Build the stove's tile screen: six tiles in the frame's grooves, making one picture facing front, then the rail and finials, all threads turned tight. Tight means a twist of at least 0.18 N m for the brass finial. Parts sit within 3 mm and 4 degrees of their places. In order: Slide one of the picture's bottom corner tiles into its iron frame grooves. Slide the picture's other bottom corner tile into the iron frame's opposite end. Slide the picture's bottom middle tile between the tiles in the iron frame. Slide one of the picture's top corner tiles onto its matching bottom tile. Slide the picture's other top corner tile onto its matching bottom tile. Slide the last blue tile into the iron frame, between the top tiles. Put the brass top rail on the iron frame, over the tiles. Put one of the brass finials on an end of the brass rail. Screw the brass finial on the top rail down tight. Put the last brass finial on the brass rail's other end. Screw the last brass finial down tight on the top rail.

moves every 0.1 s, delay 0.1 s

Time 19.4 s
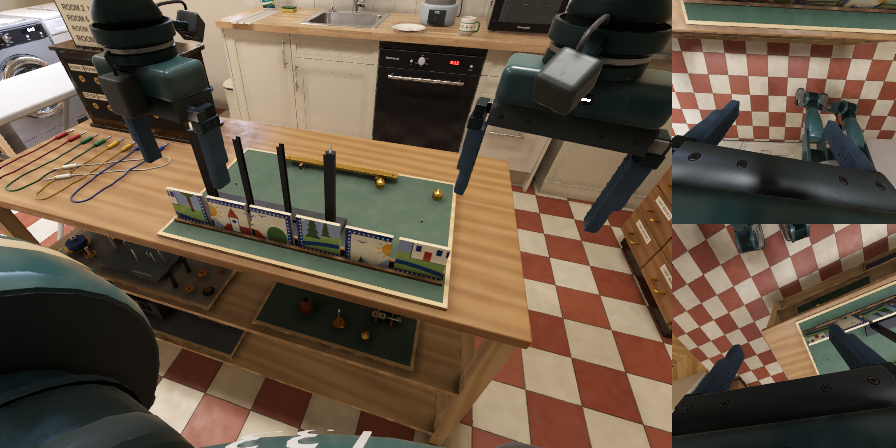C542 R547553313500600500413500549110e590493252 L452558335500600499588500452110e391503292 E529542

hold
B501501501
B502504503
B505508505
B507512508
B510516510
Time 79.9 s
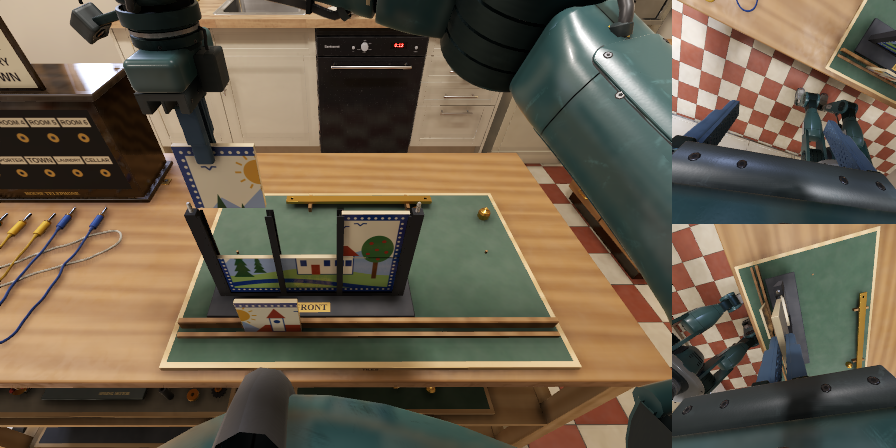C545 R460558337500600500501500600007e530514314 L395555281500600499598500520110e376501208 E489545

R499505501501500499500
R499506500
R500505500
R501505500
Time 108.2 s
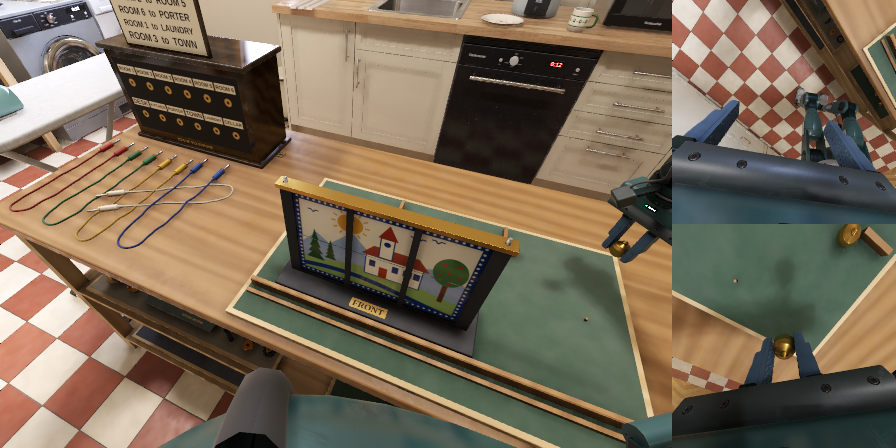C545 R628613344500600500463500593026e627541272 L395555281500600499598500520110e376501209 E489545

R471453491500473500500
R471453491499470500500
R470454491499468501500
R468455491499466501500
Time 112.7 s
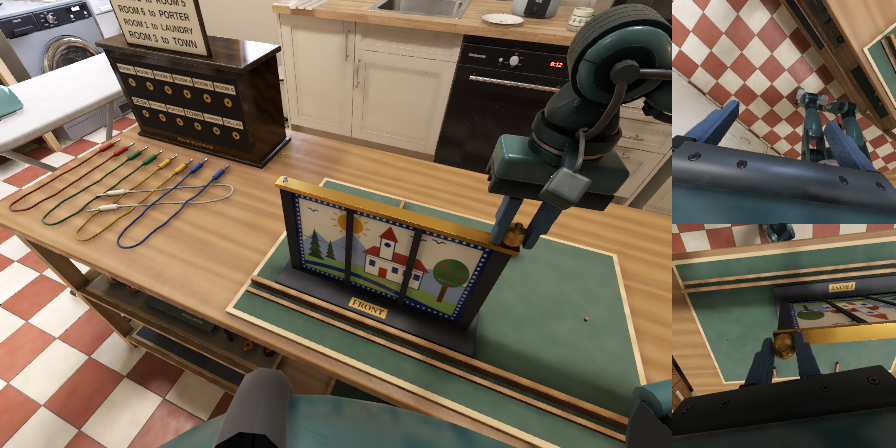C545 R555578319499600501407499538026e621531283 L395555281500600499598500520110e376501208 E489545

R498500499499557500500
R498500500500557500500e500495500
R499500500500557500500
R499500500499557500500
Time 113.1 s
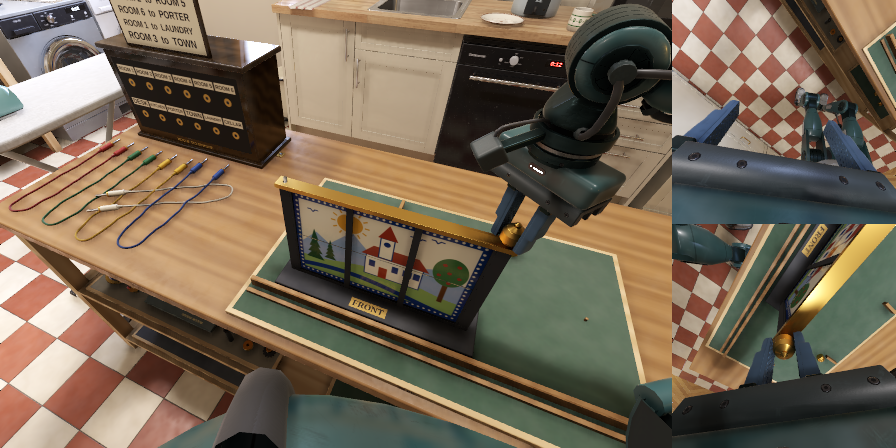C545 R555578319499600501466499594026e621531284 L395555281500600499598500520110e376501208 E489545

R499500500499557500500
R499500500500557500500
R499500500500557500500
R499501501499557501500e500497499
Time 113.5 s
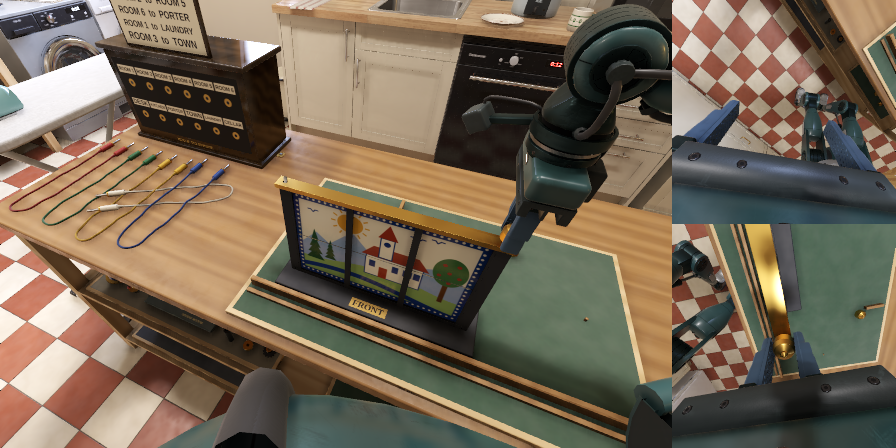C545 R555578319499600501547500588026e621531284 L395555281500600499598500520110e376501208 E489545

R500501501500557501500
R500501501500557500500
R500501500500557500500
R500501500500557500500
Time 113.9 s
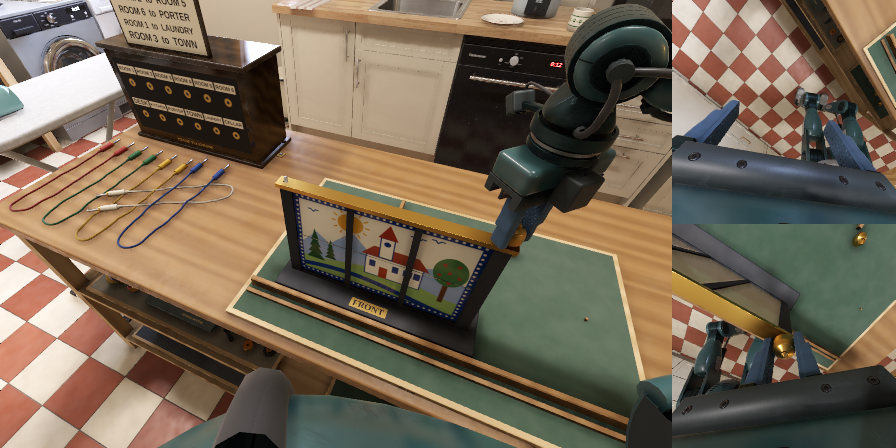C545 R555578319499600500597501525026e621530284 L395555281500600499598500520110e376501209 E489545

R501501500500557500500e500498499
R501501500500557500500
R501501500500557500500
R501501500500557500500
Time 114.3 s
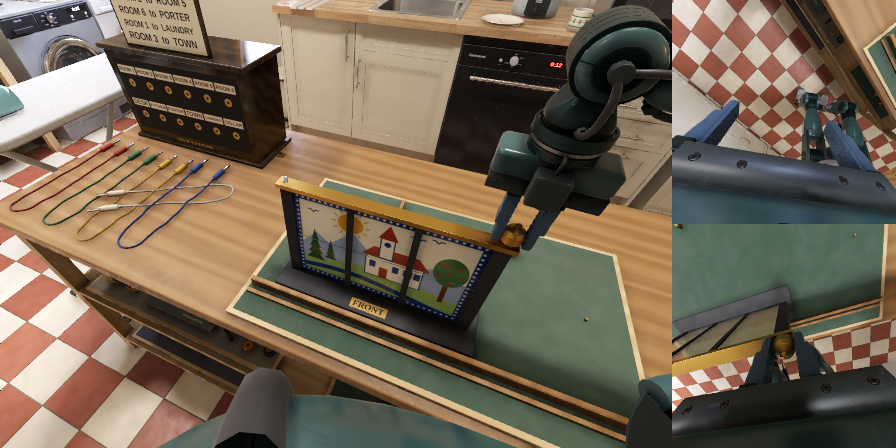C545 R556578319499600500583501445026e621530283 L395555281500600499598500520110e376501209 E489545

R501501499500557500500e501498498
R501501499500553500500
R501501499500534500500
R501501500500513500500
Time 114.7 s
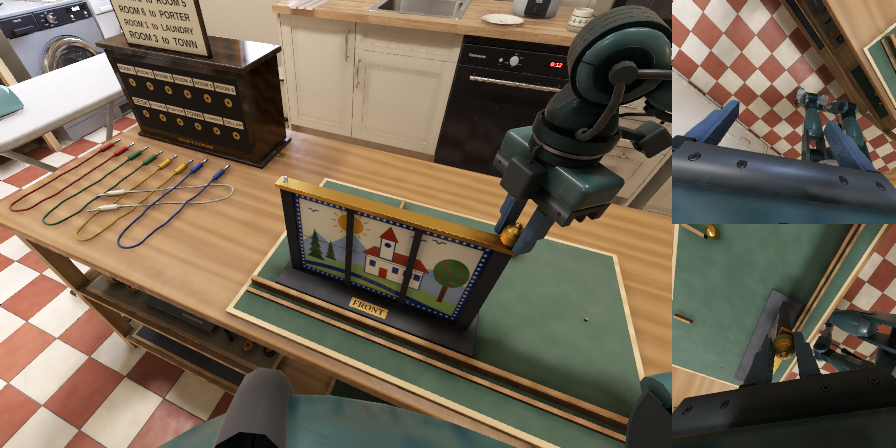C545 R556578319499600501521501402026e621529283 L395555281500600499598500520110e376501208 E489545

hold
hold
R501501500500491500510
R500500500500480500509
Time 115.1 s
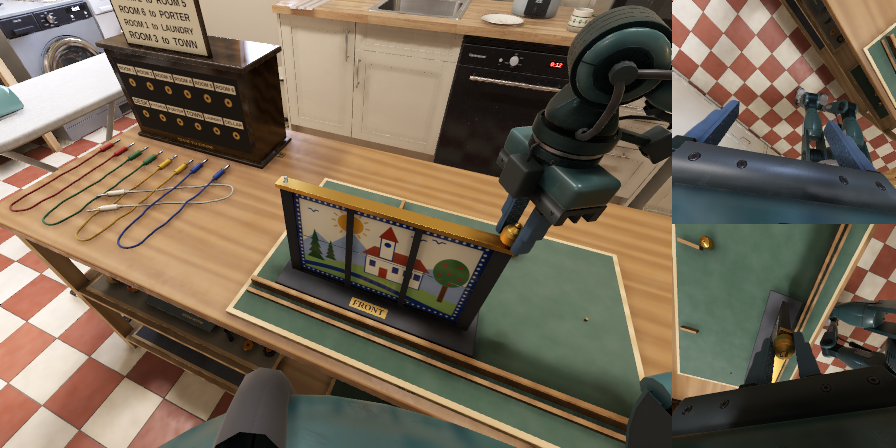C545 R556578319499600500517501401026e621530283 L395555281500600499598500520110e376501209 E489545

R500499500500463500500
R499499501500449500500
R499500501500442500500e501500500
R499500501500440500500
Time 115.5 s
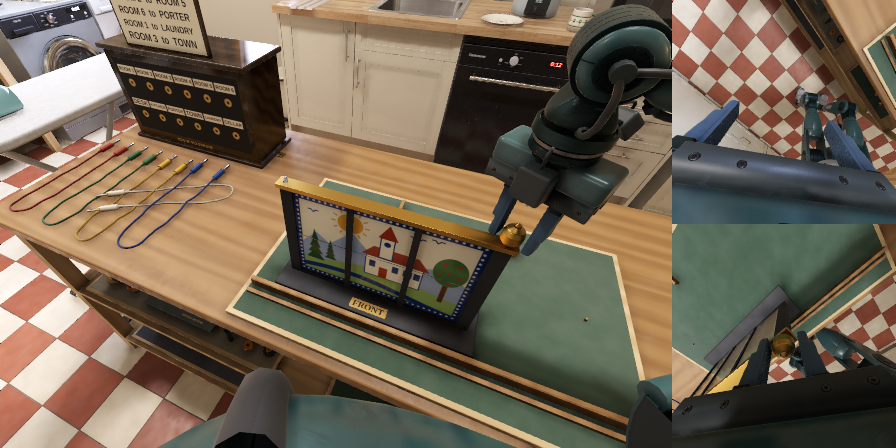C545 R556578319499600500569501428035e621530283 L395555281500600499598500520110e376501209 E489545

R499500501500441500500
R499500500500441500500e500498500
R499500500500441501500
R499500500500440501500
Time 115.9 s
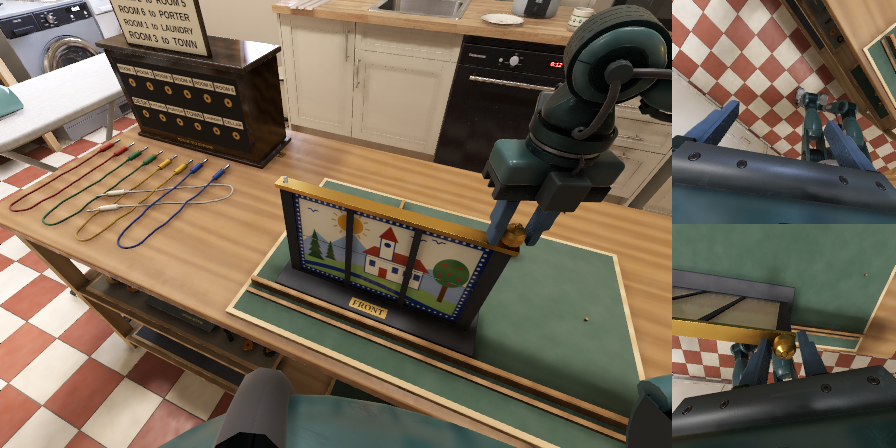C545 R555578319499600500600501506035e621530284 L395555281500600499598500520110e376501208 E489545

R500500500500440500500
R500500499501441500500
R499500499500441500500e500498500
R499500499500441500500
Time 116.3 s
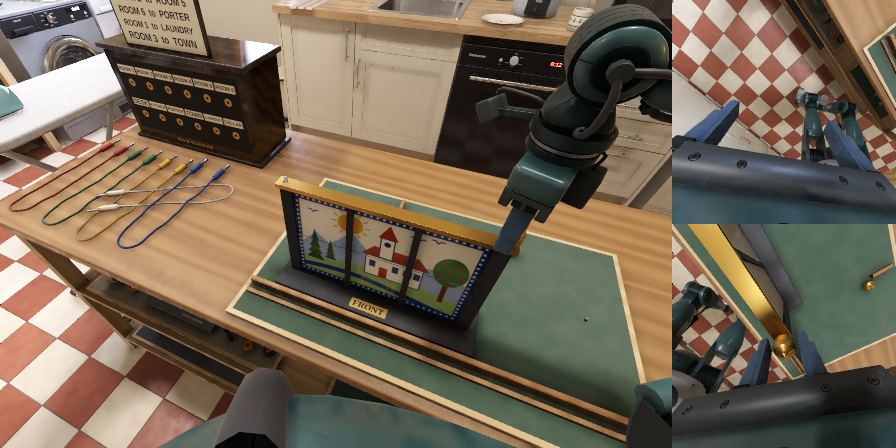C545 R555578319499600500559500580035e621531284 L395555281500600499598500520110e376501208 E489545

R499500499500440500500
R500500499500440500500
R501500499500441500500
R501500499500441501500
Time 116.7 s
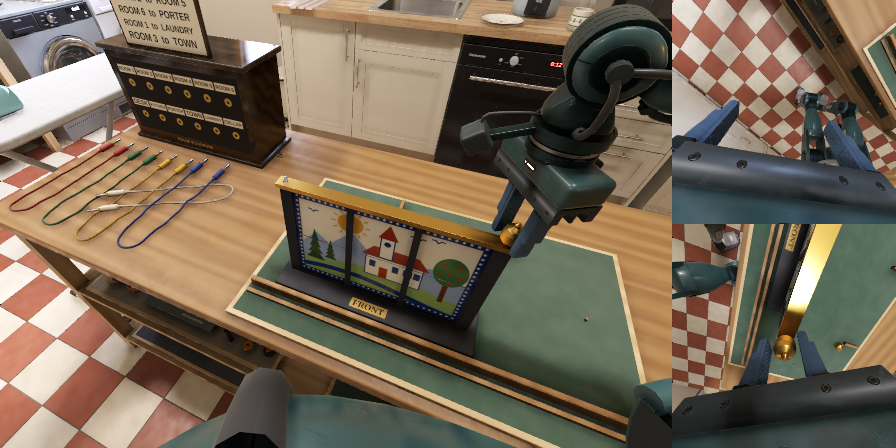C545 R555578319499600500476500597035e621531284 L395555281500600499598500520110e376501208 E489545

R501500499500441500500e502500498
R501500499500441500500
R500500500500440500500
R500500500500440500500
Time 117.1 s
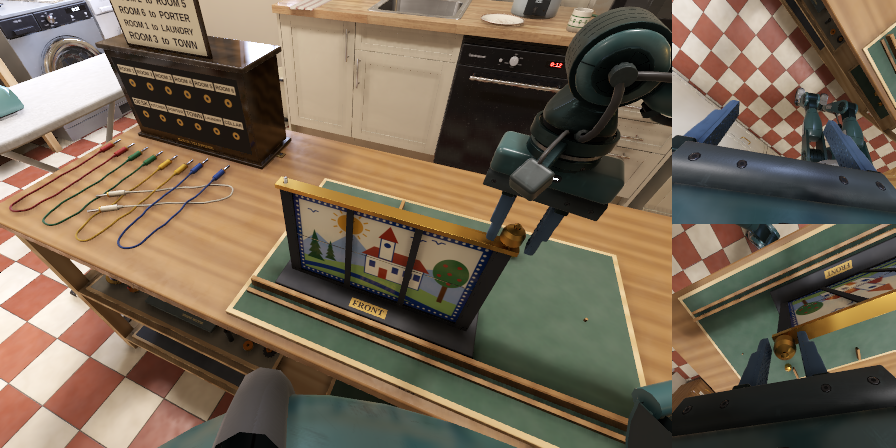C545 R555578318499600500411499545035e621532284 L395556281500600499598500520110e376501209 E489545

R501500500500441500500e502499498
R501500500500445500500
R501500500500465500500
R500500500500486500500
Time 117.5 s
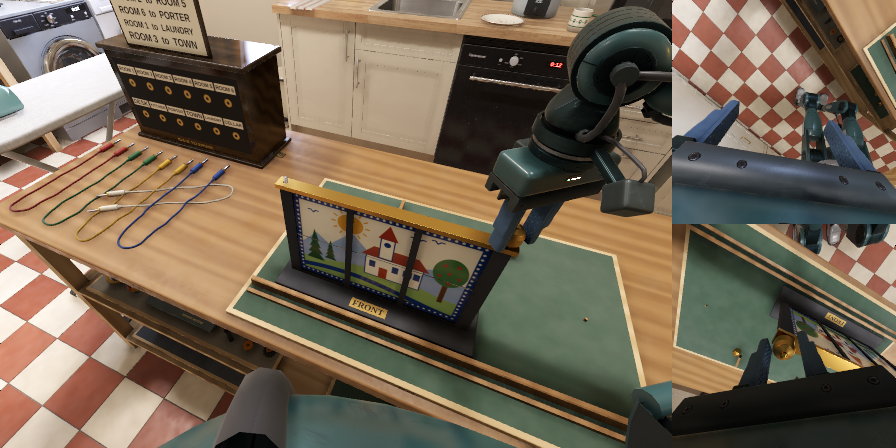C545 R555578318499600500406499466035e621532283 L395556281500600499598500520110e376501209 E489545

hold
hold
R500500500500509500465
R500500500500521500500
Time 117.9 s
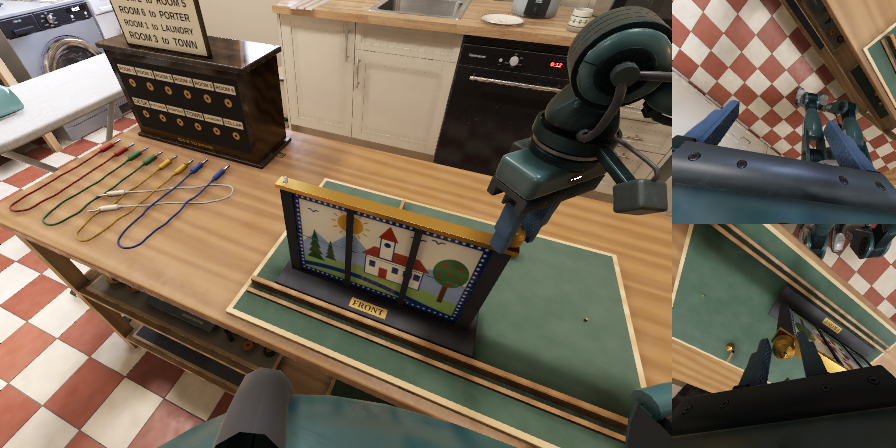C545 R556578318499600500407499462035e621532283 L395556281500600499598500520110e376501209 E489545

R499500500500537500500
R498500500500551500500
R498500500500558500500e500497500
R499500500500559500500
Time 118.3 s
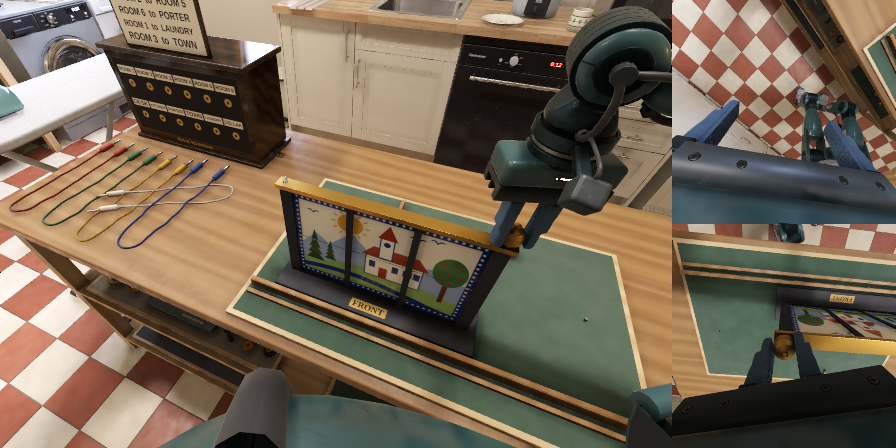C545 R555578318499600500402499521026e621532284 L395556281500600499598500520110e376501209 E489545

R499500500500559500500
R499500500500559500500
R499500501500560500500e500496500
R499500501500560500500
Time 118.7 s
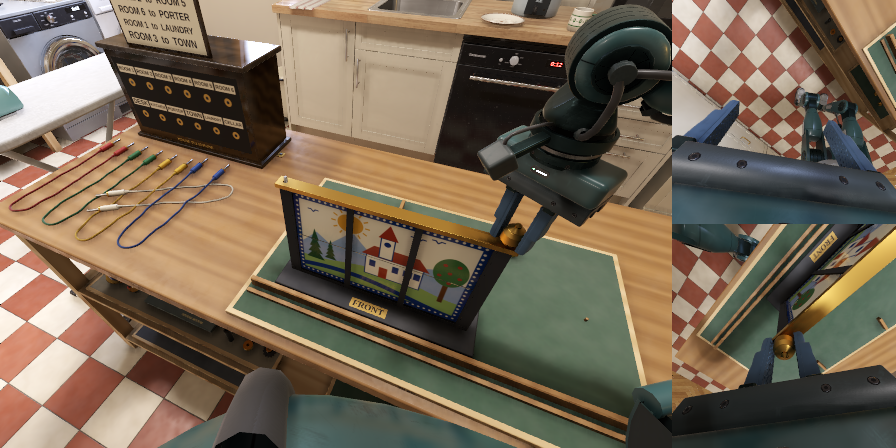C545 R555578319499600500452499588026e621532284 L395555281500600499598500520110e376501208 E489545

R500500501500560500500
R500500501500559500500
R500500500500559500500
R500500500500560500500
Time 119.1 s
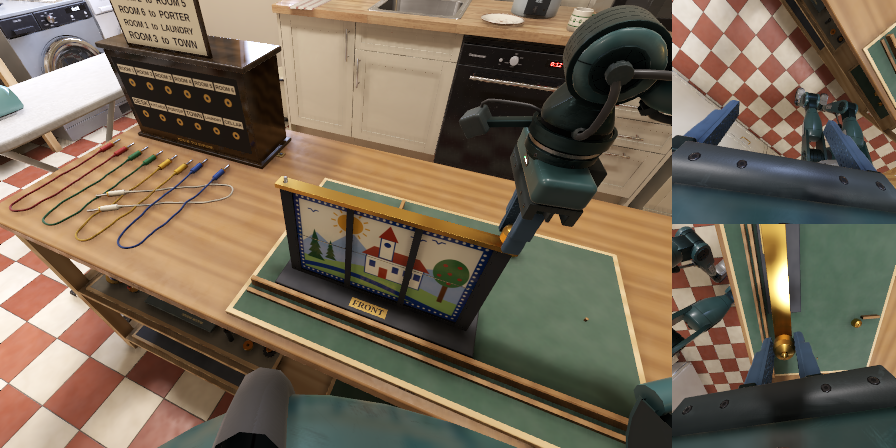C545 R555578319499600501537500593026e621531284 L395555281500600499598500520110e376501208 E489545

R501500500499560500500e500497499
R501500500500559500500
R501500500500559500500
R501500499500560500500
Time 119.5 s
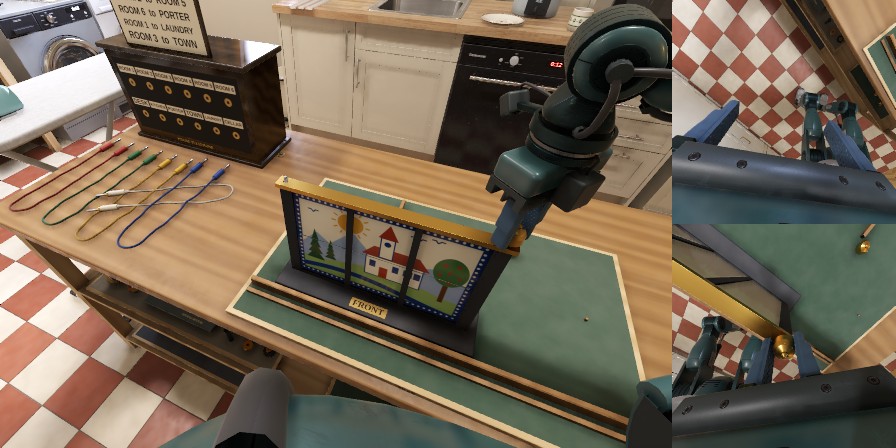C545 R555578319499600500595501532026e621530284 L395555281500600499598500520110e376501208 E489545

R501500499500560500500e501498498
R501500499500560500500
R501500499500559500500
R500500499500559500500
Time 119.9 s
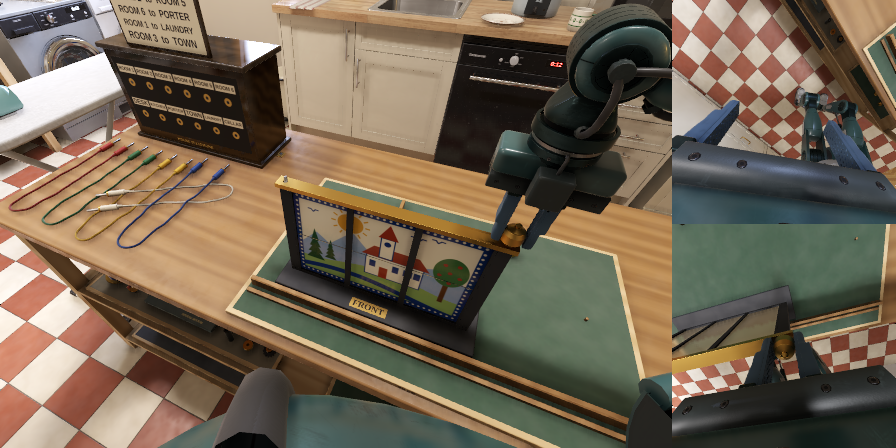C545 R556578319499600501585501447026e621530283 L395555281500600499598500520110e376501208 E489545

R500500498500559500500e502499498
R500500498500556501500
R500500499500535501500
R500500499500513500500
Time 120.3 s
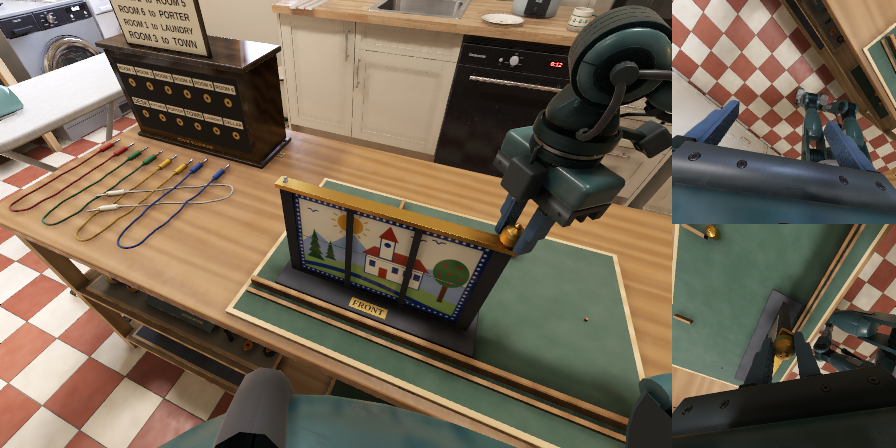C545 R556578319499600501520501402026e621530283 L395555281500600499598500520110e376501208 E489545

hold
hold
R499500500500491500510
R499500500500480500509
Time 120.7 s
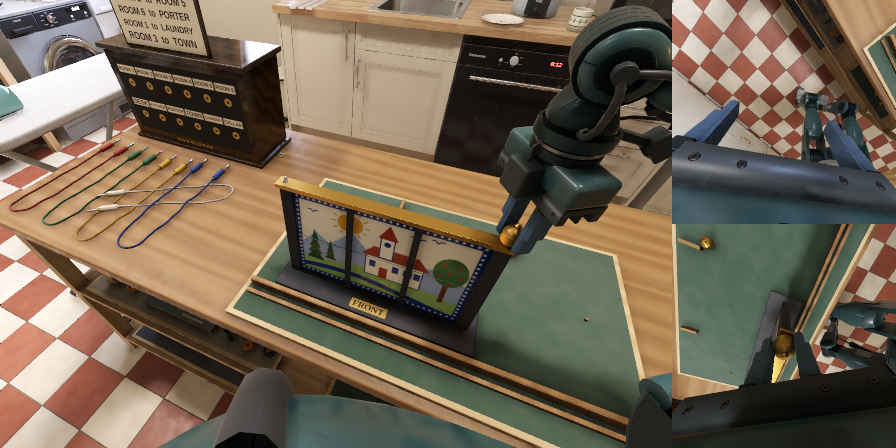C545 R556578319499600501517501401026e621530283 L395555281500600499598500520110e376501208 E489545

R500500500500464500500e499497500
R500500501500449500500
R499499501500442500500
R499500501500441500500
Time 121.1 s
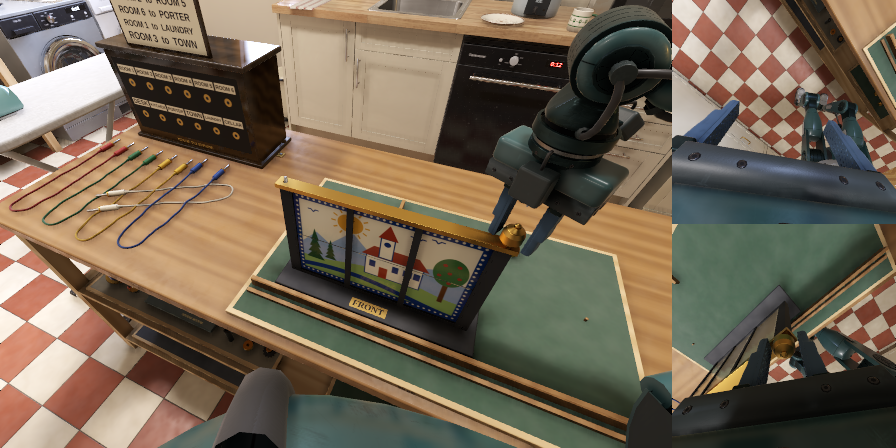C545 R556578319499600500569501428035e621529283 L395555281500600499598500520110e376501209 E489545

R499500501500441500500
R499500500500441500500
R499500500500440500500e500497500
R499500500500440500500
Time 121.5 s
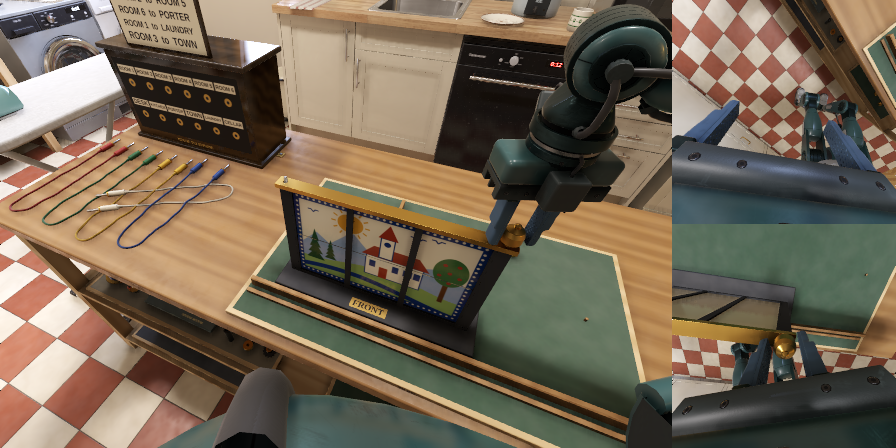C545 R555578319499600500600501506035e621531284 L395555281500600499598500520110e376501208 E489545

R499500500500441501500
R500500499500441501500
R500500499500441500500
R499500499501440500500
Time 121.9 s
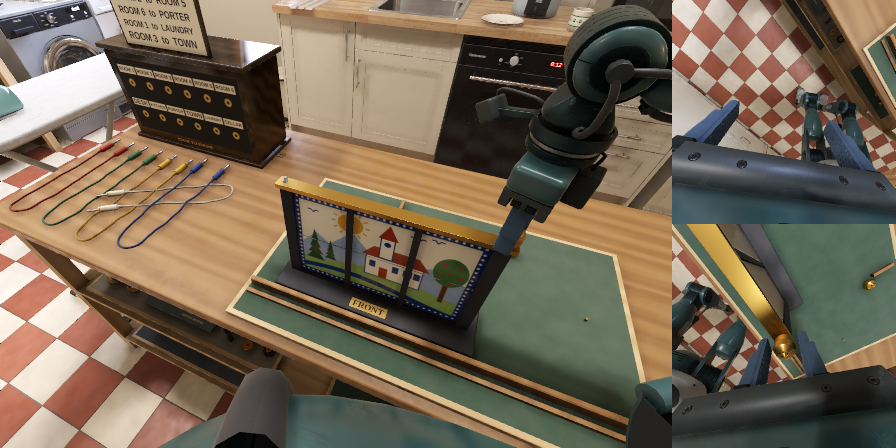C545 R555578319499600500560501580035e621531284 L395555281500600499598500520110e376501208 E489545

R499500499500441500500e500498500
R500500499500441500500
R501500499500440500500
R501501499500440500500
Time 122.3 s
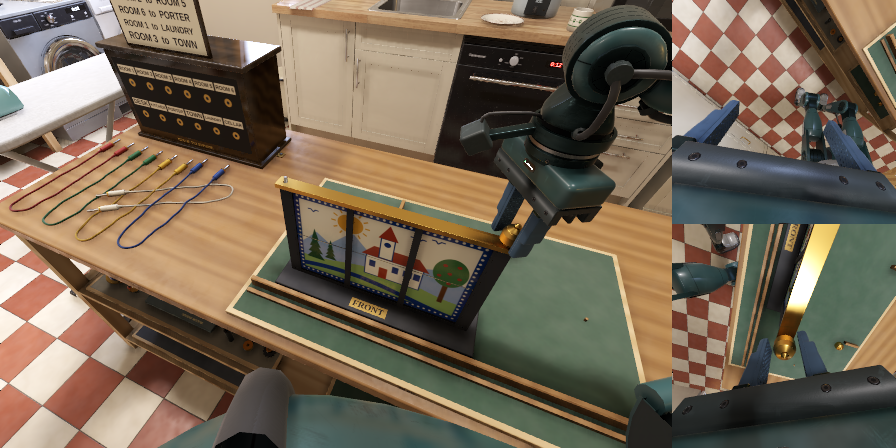C545 R555578319499600500477500597035e621531284 L395555281500600499598500520110e376501209 E489545

R501500499500441500500
R501500499500441500500e500499499
R501500500500441501500
R500500500500440501500
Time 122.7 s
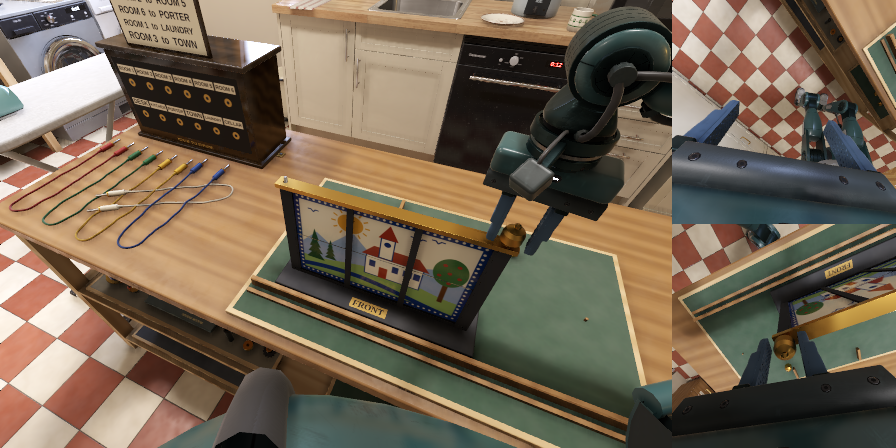C545 R555578318499600500411499545035e621532284 L395555281500600499598500520110e376501208 E489545

R501500500500441500500
R501500500501444500500
R500500500500465500500
R500500500500487500500
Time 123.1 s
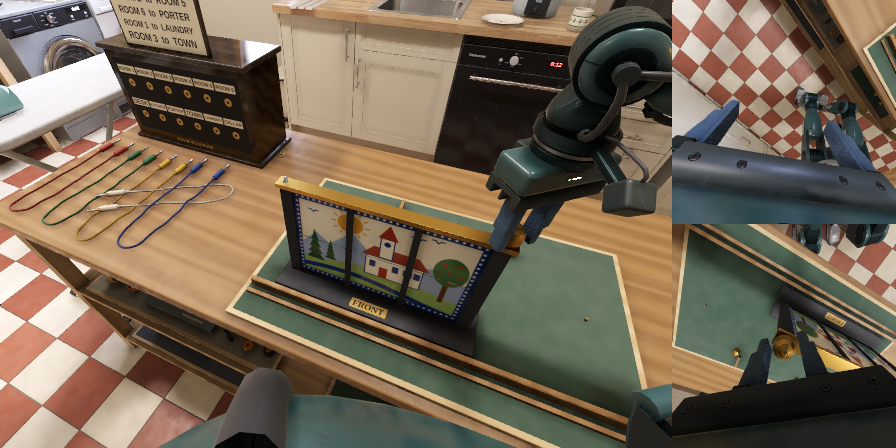C545 R556578318499600500404499472035e621533283 L395555281500600499598500520110e376501208 E489545

hold
hold
R500500500500509500465e499496500
R500500500500520500500
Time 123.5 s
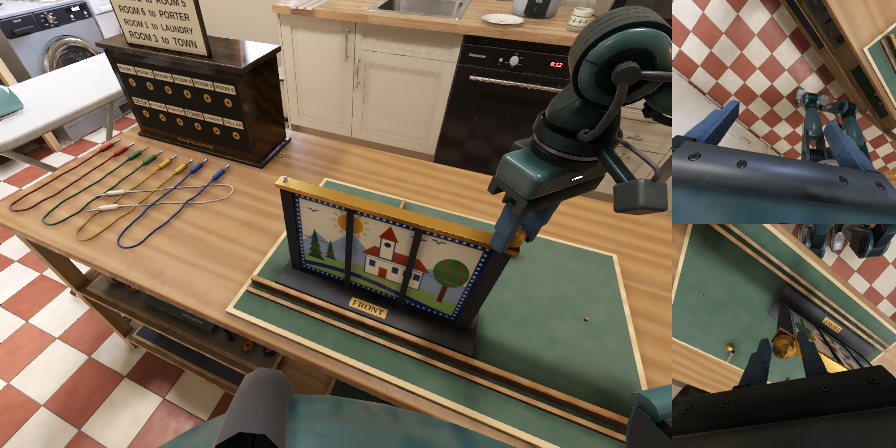C545 R556578318499600500408499461035e621533283 L395555281500600499598500520110e376501209 E489545

R499499500500537500500
R499500499500551500500 L500500500
R498500500500557500500
R499500500499559500500e499498501
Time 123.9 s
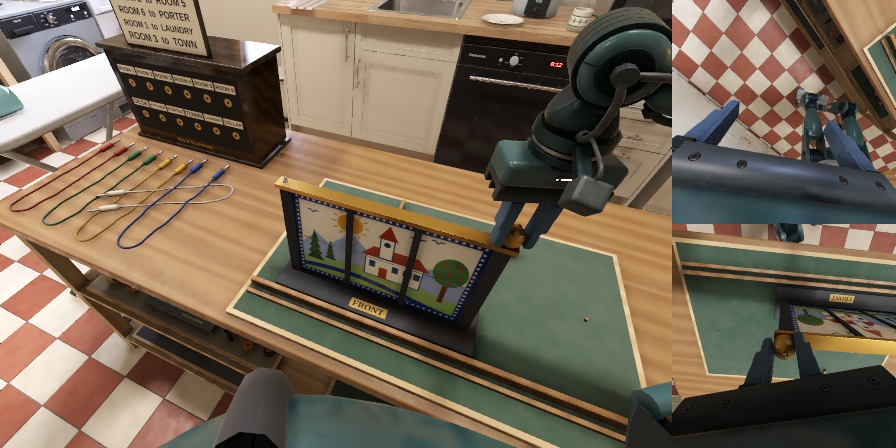C545 R555578318499600501402499521026e621532283 L395555281500600499598500520110e376501208 E489545

R499500500499560500500
R499500500500560500500
R499500500500560500500e498496501
R499500500500559500500
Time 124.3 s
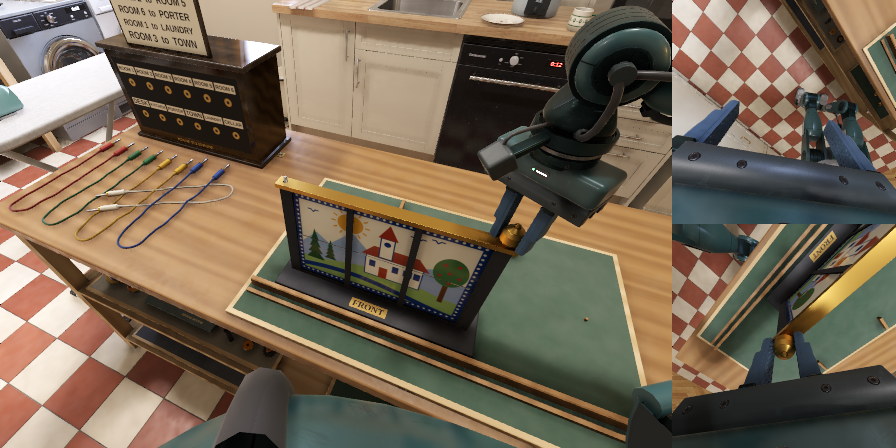C545 R555578319499600501453499588026e621532284 L395555281500600499598500520110e376501208 E489545

R499500501499559500500
R500500501499559500500
R500500501500559500500
R500500500500560500500e500497499
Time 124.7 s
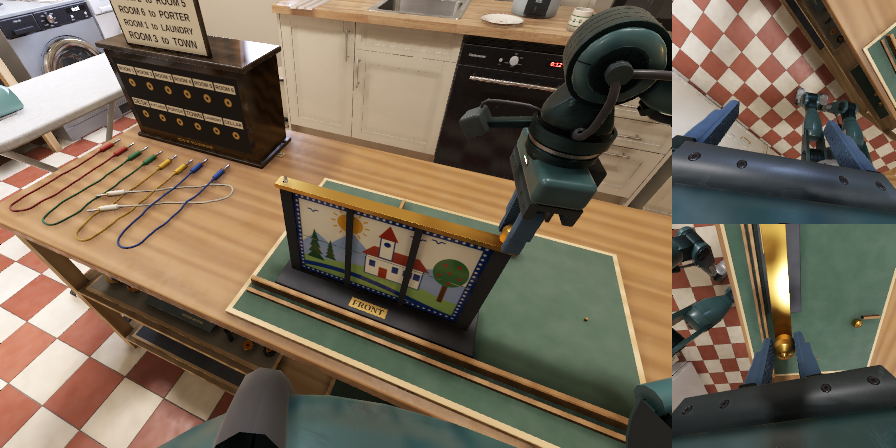C545 R555578319499600500537500593026e621531284 L395555281500600499598500520110e376501209 E489545

R500500500500560500500
R500500500500560500500
R501500500500559500500
R501500500499559500500
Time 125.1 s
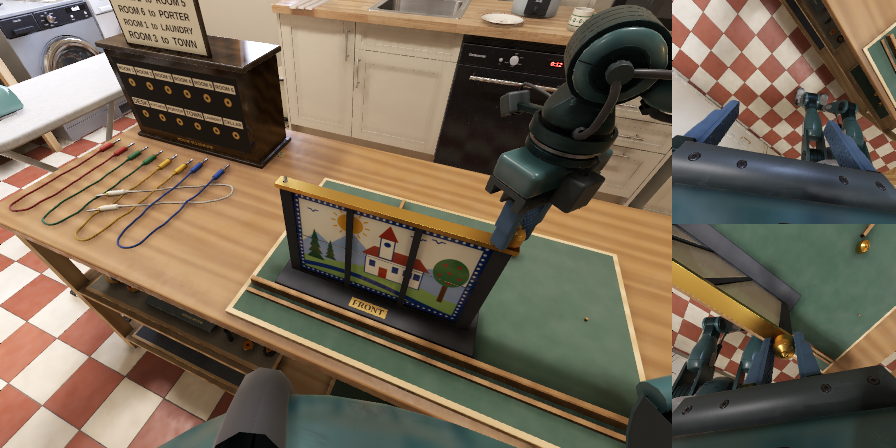C545 R555578319499600501591501541026e621530284 L395555281500600499598500520110e376501208 E489545

R501500500499559500500e500496499
R501500499500560500500
R501500499500559500500
R500500499500559500500
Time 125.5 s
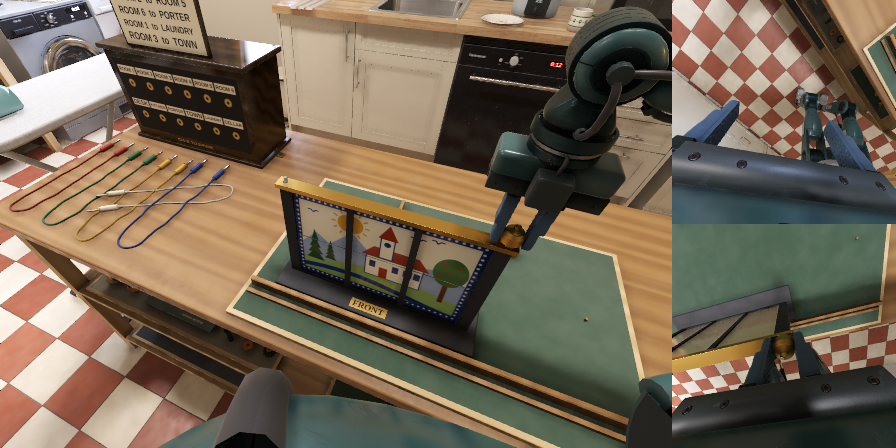C545 R556579319499600500585501448026e621530283 L395555281500600499598500520110e376501208 E489545

R500500499500560500500
R500500499500556500500
R500500499500535500500
R500500499500513500500
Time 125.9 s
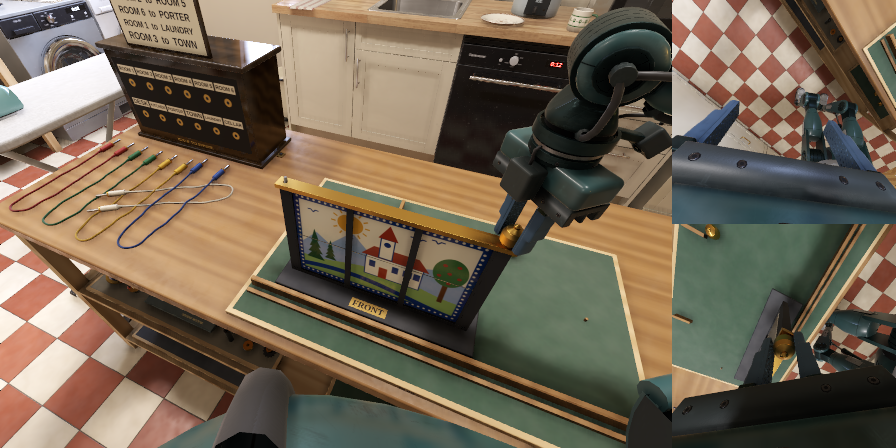C545 R556579319499600501521501402026e621530283 L395555281500600499598500520110e376501208 E489545

hold
hold
R500500500500491500510e500496499
R500500500500480500509
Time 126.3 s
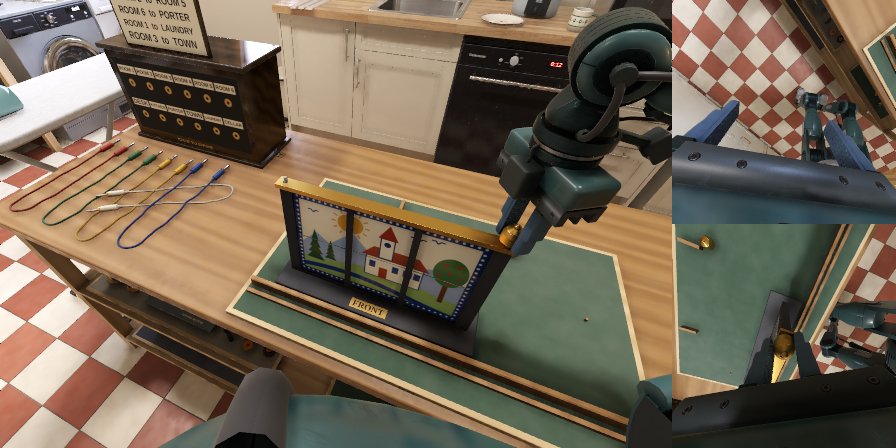C545 R556579319499600501517501401026e621530283 L395555281500600499598500520110e376501208 E489545

R499500501500464500500
R499500501500449500500
R500500501500442500500
R500500500500441500500
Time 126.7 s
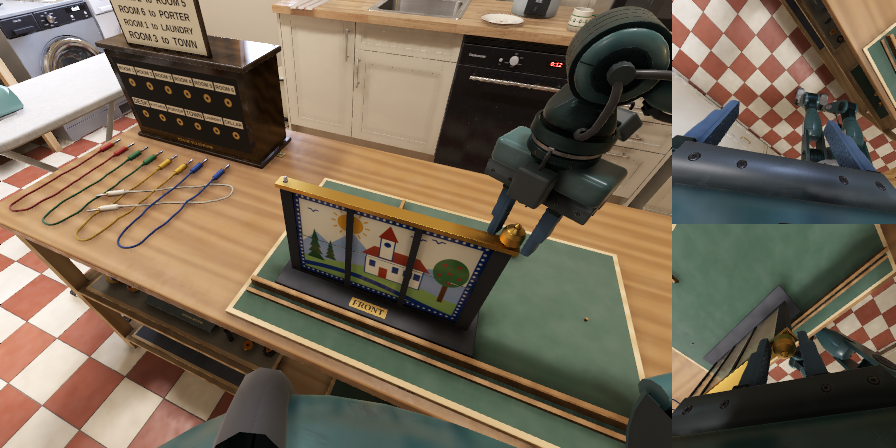C545 R556578319499600500570501428035e621530283 L395555281500600499598500520110e376501208 E489545

R499500500500441500500e500497500
R499500501500441500500
R499499501500441501500
R499500500500441501500
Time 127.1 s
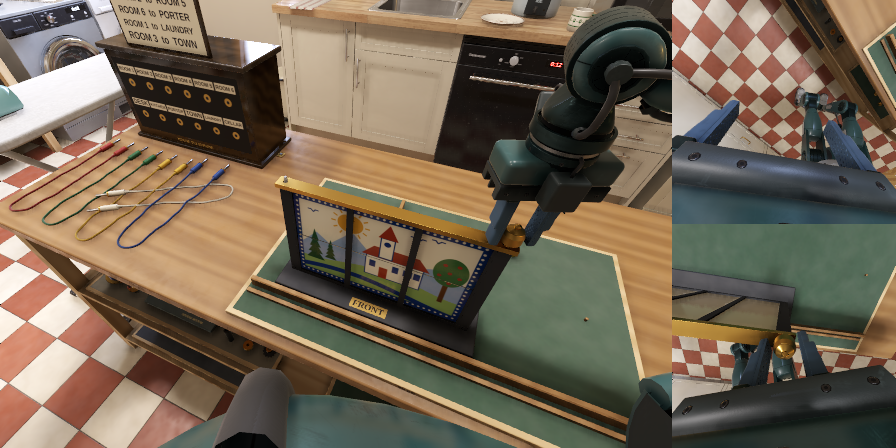C545 R555578319499600500600501506035e621530284 L395555281500600499598500520110e376501209 E489545

R499500499501441500500
R499500499501440500500
R499500499500440500500e500498500
R500500499500441500500
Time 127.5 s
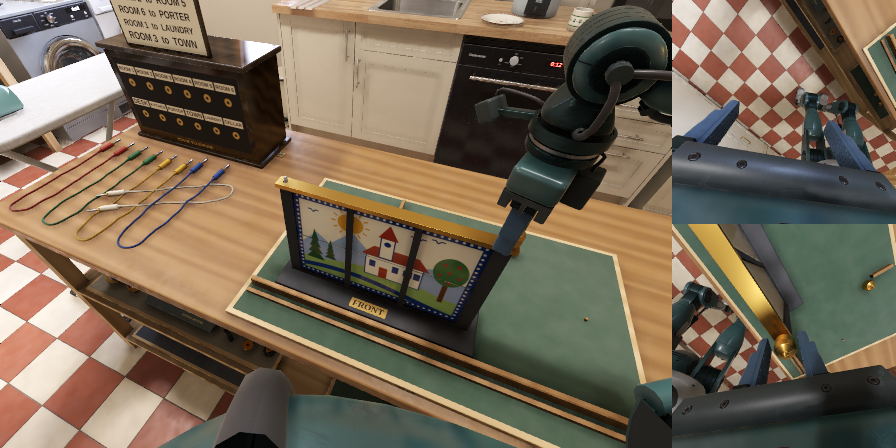C545 R555578319499600500559500581035e621531284 L395555281500600499598500520110e376501209 E489545

R500500499500441500500
R500500499500441500500
R500500499500441500500
R500500499500441500500e501500499
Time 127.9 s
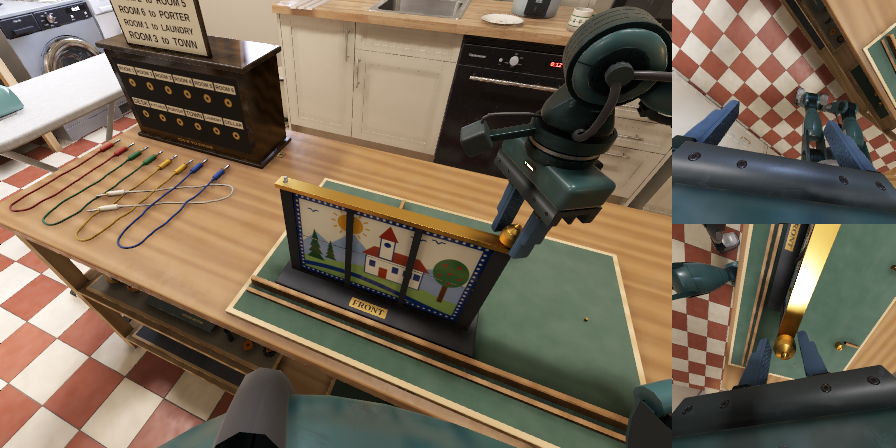C545 R555578319499600500487500599035e621531284 L395555281500600499598500520110e376501209 E489545

R501500499500440500500
R501500499500440500500
R501500500500441500500
R501500500500441500500e501500499
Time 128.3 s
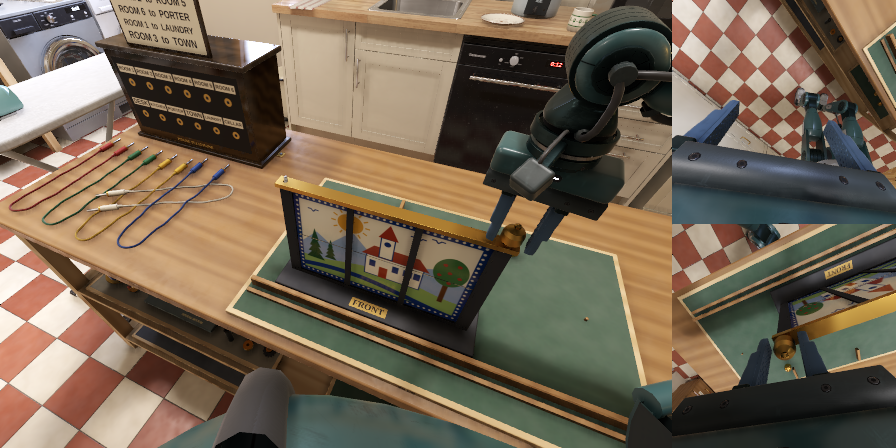C545 R555578318499600500410499545035e621532284 L395555281500600499598500520110e376501209 E489545

R501500500500441500500
R501500500500444500500
R500500500500464500500
R500500500
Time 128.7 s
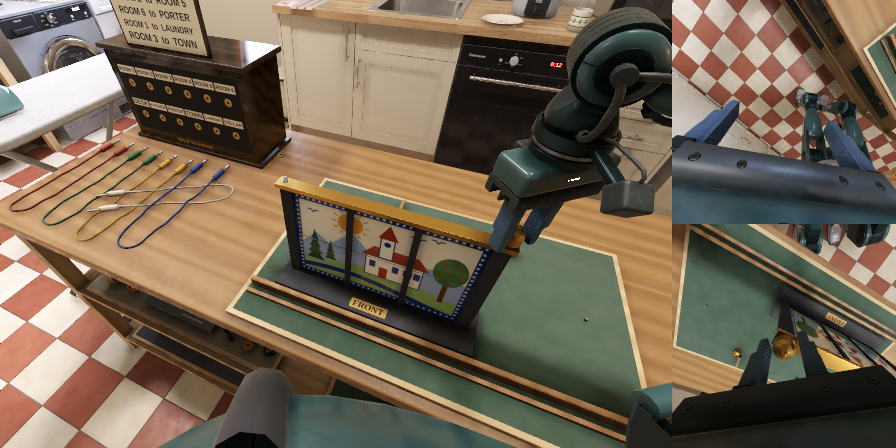C545 R556578318499600500406499466035e621532283 L395555281500600499598500520110e376501209 E489545

hold
hold
R500500500500509500465
R500500500500520500500
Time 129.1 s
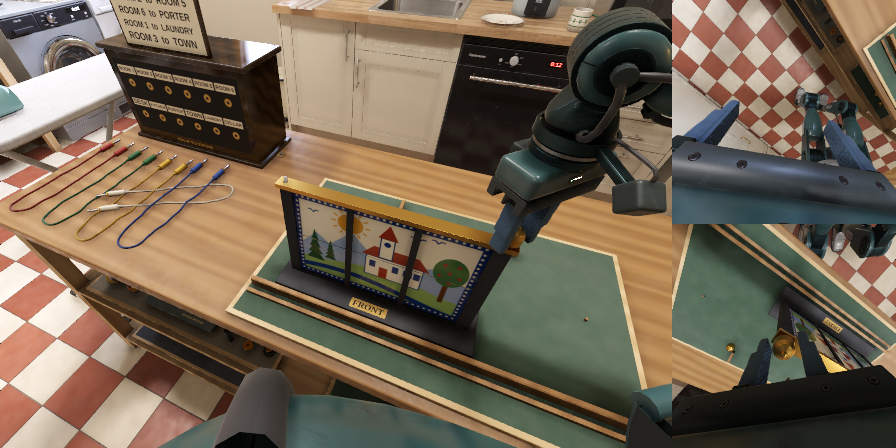C545 R556578318499600500408499462035e621533283 L395555281500600499598500520110e376501209 E489545

R499500500500536500500e500498500
R498500500500551500500
R498500500500558500500
R499500500500559500500e500498500
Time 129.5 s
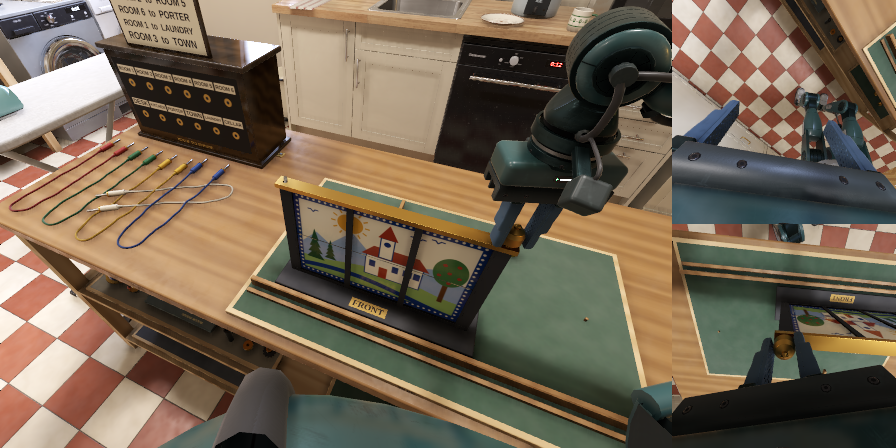C545 R555578318499600500402499521027e621532284 L395555281500600499598500520110e376501209 E489545

R499500500500559500500
R499500501500559500500
R499500501500559500500e500496500
R499500501500559500500
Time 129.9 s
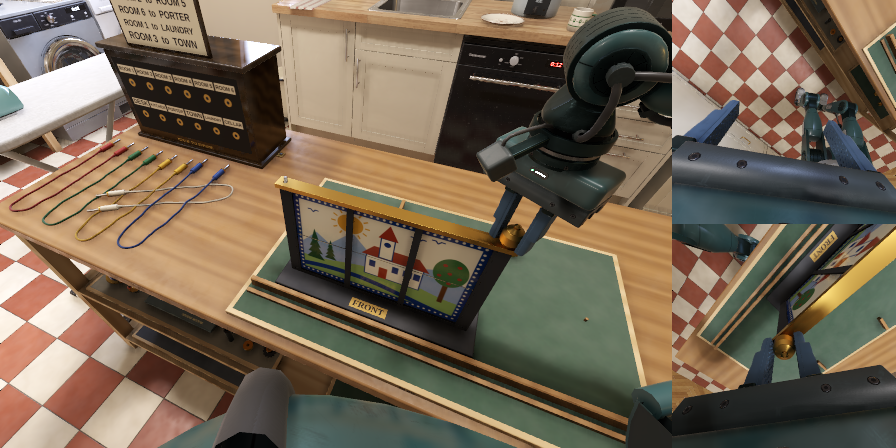C545 R555578319499600500453499588026e621532284 L395555281500600499598500520110e376501209 E489545

R500500501500559500500
R500500501500559500500
R500500501500559500500
R500500500500559500500
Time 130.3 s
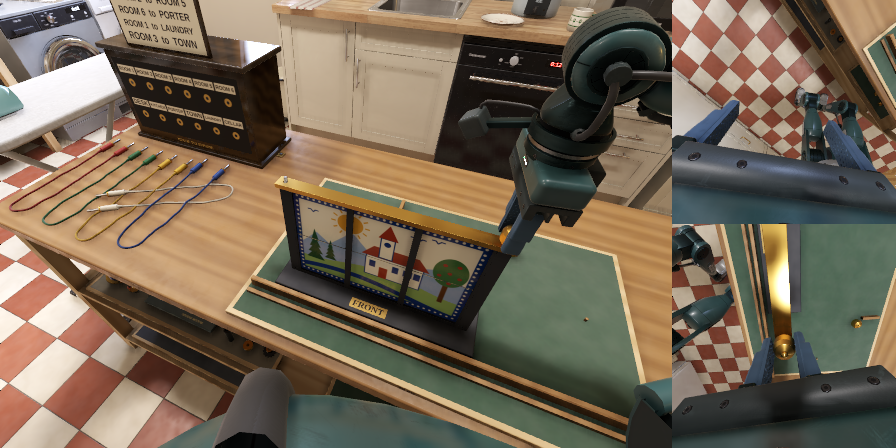C545 R555579319499600500536500593026e621531284 L395555281500600499598500520110e376501208 E489545

R501500500500559500500e501497498
R501500500500559500500
R501500500500559500500
R501500500500560500500
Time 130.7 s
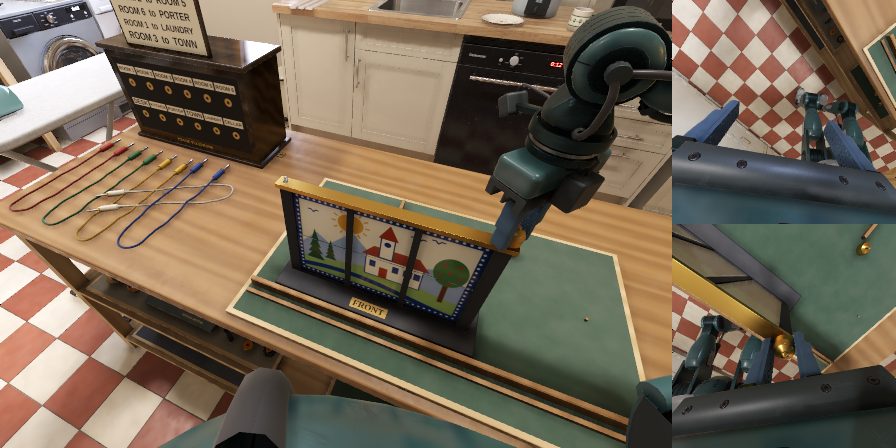C545 R555579319499600500590501543026e621530284 L395555281500600499598500520110e376501208 E489545

R501500499500559500500
R501500499500559500500e501498498
R500500499500559500500
R500500499500556500500
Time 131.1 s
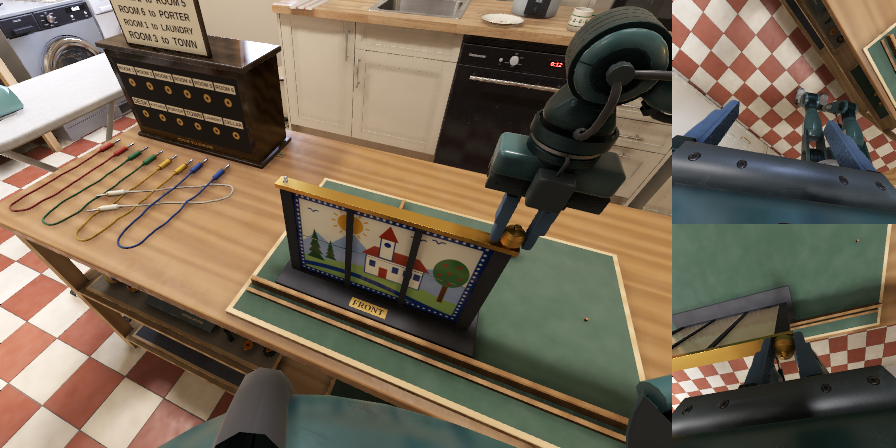C545 R556579319499600500586501449026e621530283 L395555281500600499598500520110e376501208 E489545

R500500499500536500500
hold
hold
hold
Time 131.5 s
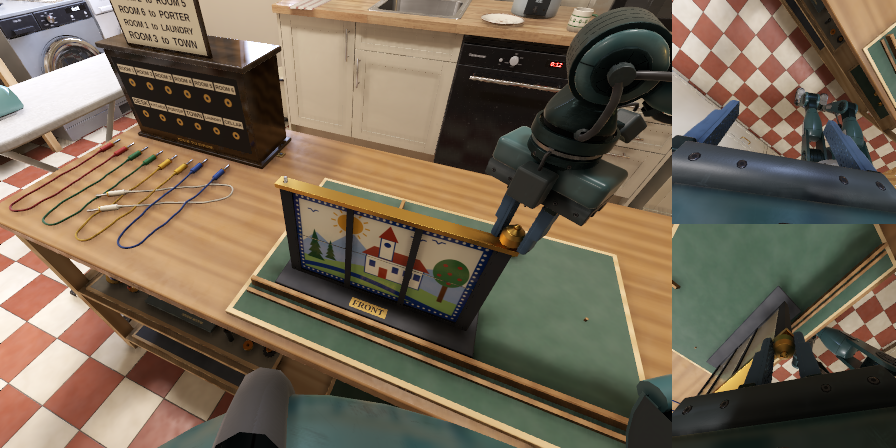C545 R556579319499600501558501419027e621530283 L395555281500600499598500520110e376501208 E489545

R500500499500510501500
R500500499500518501500
R500500500500514500500
hold
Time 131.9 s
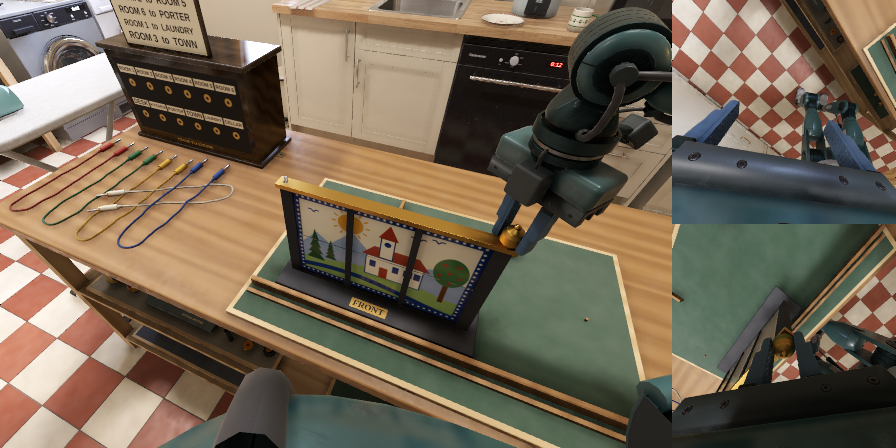C545 R556579319499600500545501411027e622531283 L395555281500600499598500520110e376501208 E489545

hold
hold
R501500500500510500500e499495499
R501500500500518500500
